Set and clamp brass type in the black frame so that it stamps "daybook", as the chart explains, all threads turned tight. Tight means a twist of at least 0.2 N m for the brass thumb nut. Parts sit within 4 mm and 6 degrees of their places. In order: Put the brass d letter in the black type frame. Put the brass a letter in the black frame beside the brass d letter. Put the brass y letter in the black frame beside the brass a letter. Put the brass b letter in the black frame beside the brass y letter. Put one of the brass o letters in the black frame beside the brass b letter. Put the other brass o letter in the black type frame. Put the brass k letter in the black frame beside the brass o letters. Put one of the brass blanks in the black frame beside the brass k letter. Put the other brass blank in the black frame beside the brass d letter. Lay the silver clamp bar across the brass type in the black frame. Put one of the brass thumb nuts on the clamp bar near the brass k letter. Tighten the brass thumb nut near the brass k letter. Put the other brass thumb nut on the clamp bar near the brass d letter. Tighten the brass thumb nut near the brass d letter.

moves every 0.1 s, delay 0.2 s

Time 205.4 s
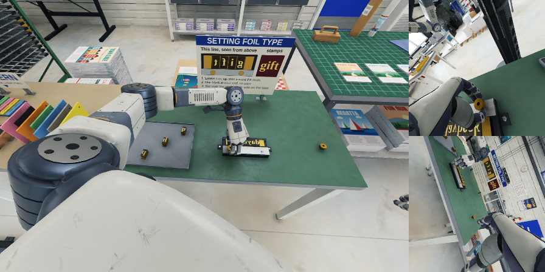C554 R630610264534591526459490591096t515488623i521606624m504606625r487607622l472604602e604598159 L528649344499600501447499585028t516475624i524433625m506431626r490457557l478458551e442586345 E537554

L500500499500446499500r500501505l501501506e461490491
L500500499500452498500t499501500m501500500
L500500498500455499500r500500503l500500503e477510485
L500500498500454499500r500500502l500500502e482530476
L501500499500452500500r500500502e489546468
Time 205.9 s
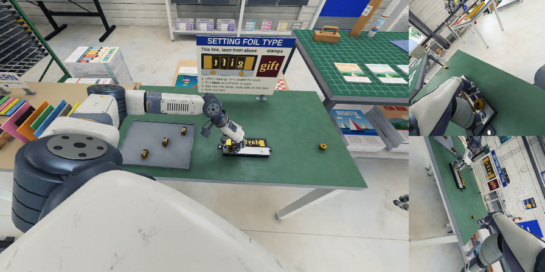C554 R630610264534591526459490591096t515488623i521606624m504606625r487607622l472604602e603598159 L527650344499600500402499521028t515475624i524432625m506431626r490459562l478460557e425584340 E537554

L500500500501448500500r500500502
L500500500501445500500r500500502
L501499501501443500500l501501501
L501500501501442500500
L501500500501441501500
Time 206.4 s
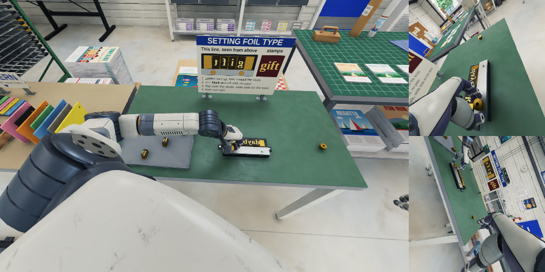C554 R630610264534591526459490591096t515488623i521606624m504606625r487607622l472604602e604598159 L527649343500600499419500441029t515475624i524432625m507431626r490460565l478460559e425604327 E537554

L501500500501443501500
L501500499500453501500
L500500499500468502500
L499501499500483502500
hold
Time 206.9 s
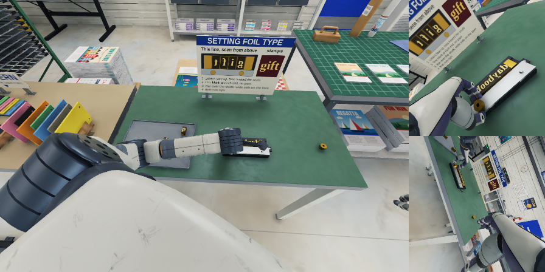C554 R630610264534591526459490591096t515488623i521606624m504606625r487607622l472604602e603598159 L528649344501600500497500400029t515476624i524432625m507431626r490460566l479461560e445621315 E537554

hold
L500500500
hold
Lt500496500i500505500m500506500
hold
